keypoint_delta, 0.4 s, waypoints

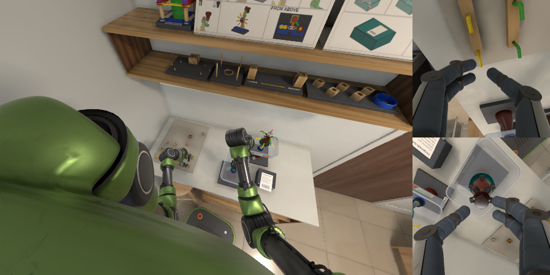R 190 696 339, 0 100 -1, -91 0 -42, 32, tips 0 -25 145, 12 24 147, -12 24 147. L -138 922 397, 18 98 -1, 57 -10 82, 16, tips 0 17 145, 12 -16 147, -12 -15 147. Base. Camera 1019, 0 83 55, 100 0 0

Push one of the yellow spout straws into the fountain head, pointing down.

R500500500504500502496500498t500501500i500500500m500500500 L481528498522492515546492495t500500500i500499500m500499500 B500500500
